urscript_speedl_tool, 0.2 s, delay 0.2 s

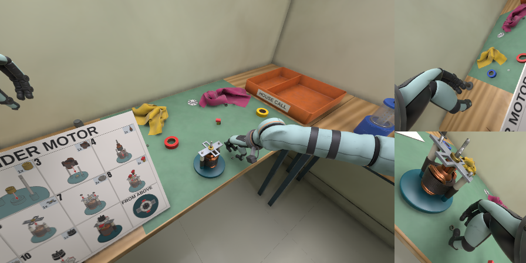R 146 490 393, 0 100 0, -62 0 78, 12, tips 14 22 90, 14 57 92, 5 37 62. L -344 180 276, 0 100 0, 22 0 -98, 23, tips 13 -22 104, 20 -57 105, 5 -57 106. Base. Camera 507, 1 69 73, 100 -2 0

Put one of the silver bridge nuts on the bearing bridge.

speedl(in_tool([-0.002, 0.001, 0.020, 0.01, 0.00, -0.02]), a=5) # right
rq_move(216) # right
set_thumb([0.000, 0.000, 0.000]) # right
set_index([0.000, 0.000, 0.000]) # right
set_middle([0.000, 0.000, 0.000]) # right
speedl(in_tool([0.000, 0.002, -0.001, 0.00, 0.00, 0.00]), a=5) # left
rq_move(183) # left
set_thumb([0.000, 0.000, 0.000]) # left
set_index([0.000, 0.000, 0.000]) # left
set_middle([0.000, 0.000, 0.000]) # left
set_base([0.000, 0.000, 0.00])
